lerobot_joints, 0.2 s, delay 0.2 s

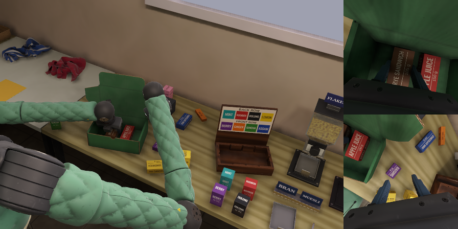R joints 33 37 -29 107 36 -103 -15, 797 -316 161, 28 -9 -95, 70 -66 27, 58. L joints 53 18 -76 91 -150 85 77, 805 -70 27, 42 6 -90, 14 -99 0, 51. Torso joints 749. Base. Camera -295 -667 1143, 75 21 -63, 31 -95 5
{"right_j1.pos": 33.0, "right_j2.pos": 36.8, "right_j3.pos": -29.4, "right_j4.pos": 106.7, "right_j5.pos": 35.7, "right_j6.pos": -103.1, "right_j7.pos": -15.5, "right_grip.pos": 53, "left_j1.pos": 52.9, "left_j2.pos": 17.7, "left_j3.pos": -75.7, "left_j4.pos": 91.1, "left_j5.pos": -150.1, "left_j6.pos": 85.4, "left_j7.pos": 76.8, "left_grip.pos": 47, "t1.pos": 748.8, "forward.pos": 0.0, "left.pos": 0.0, "turn_left.pos": 0.0}

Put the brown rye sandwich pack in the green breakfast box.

{"right_j1.pos": 33.1, "right_j2.pos": 36.8, "right_j3.pos": -29.7, "right_j4.pos": 106.6, "right_j5.pos": 35.5, "right_j6.pos": -103.4, "right_j7.pos": -15.5, "right_grip.pos": 92, "left_j1.pos": 52.9, "left_j2.pos": 17.7, "left_j3.pos": -75.8, "left_j4.pos": 91.0, "left_j5.pos": -150.1, "left_j6.pos": 85.5, "left_j7.pos": 76.8, "left_grip.pos": 60, "t1.pos": 748.7, "forward.pos": 0.0, "left.pos": 0.0, "turn_left.pos": 0.0}
